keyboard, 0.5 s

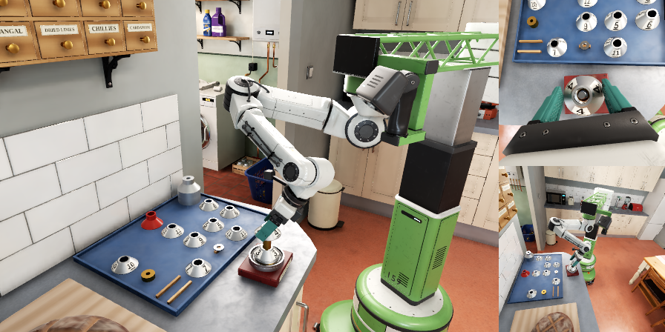R 53 548 831, -52 84 17, 32 0 95, 72. Base. Camera 689, 0 40 92, 100 -1 0

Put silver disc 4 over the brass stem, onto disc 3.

> a1 f48 x6
